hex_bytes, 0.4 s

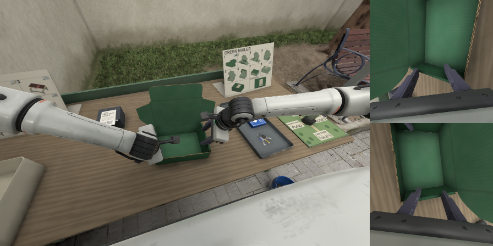R 91 488 329, -27 92 27, 12 -25 96, 61. L -131 496 298, -10 83 54, 31 54 -78, 75. Base. Camera 569, 0 77 64, 100 0 0

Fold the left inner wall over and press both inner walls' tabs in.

82A7F680C80080080088080A8C99237F47FD80F6A8800800800
